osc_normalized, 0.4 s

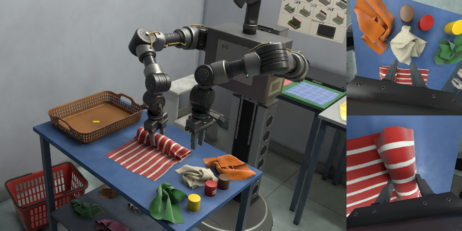R 507 -104 43, -20 -2 -98, -97 -11 20, 59. L 539 140 143, 0 0 -100, 100 -1 0, 34. Base. Camera 1591 918 947, -67 -58 -47, -68 73 7

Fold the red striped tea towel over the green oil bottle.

[0.041, 0.004, -0.006, -0.028, 0.340, 0.005, 0.11, 0.000, 0.000, 0.000, 0.000, 0.000, 0.000, 0.39, 0.000, 0.000, 0.000]
